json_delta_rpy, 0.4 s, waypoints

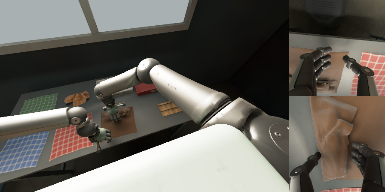R 510 89 839, -1 0 -100, -100 1 1, 80, tips 0 -51 145, 23 48 147, 0 47 146, -23 48 147. L 340 186 866, 0 0 -100, 0 100 0, 30, tips 0 25 145, 23 -23 147, 0 -23 147, -23 -22 147. Base. Head -18 54. Camera 125 -21 1543, 56 -18 -81, -31 -95 0

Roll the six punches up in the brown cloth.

{"right": {"position": {"x": 4.3, "y": 0.2, "z": -0.1}, "rotation": {"roll": 0.0, "pitch": 0.1, "yaw": 0.0}, "grip": 0.43, "thumb": {"thumb_x": 0.0, "thumb_y": 11.9, "thumb_z": 0.1}, "index": {"index_x": 0.0, "index_y": -5.5, "index_z": 0.0}, "middle": {"middle_x": 0.0, "middle_y": -5.4, "middle_z": 0.1}, "ring": {"ring_x": 0.0, "ring_y": -11.4, "ring_z": 0.0}}, "left": {"position": {"x": -0.2, "y": 0.1, "z": 0.0}, "thumb": {"thumb_x": 0.0, "thumb_y": -0.2, "thumb_z": -0.1}, "index": {"index_x": 0.0, "index_y": -0.3, "index_z": 0.1}, "middle": {"middle_x": 0.0, "middle_y": 0.1, "middle_z": 0.1}, "ring": {"ring_x": 0.0, "ring_y": -0.1, "ring_z": -0.2}}, "base": {"forward": 0.0, "left": 0.1, "turn_left": 0.0}}
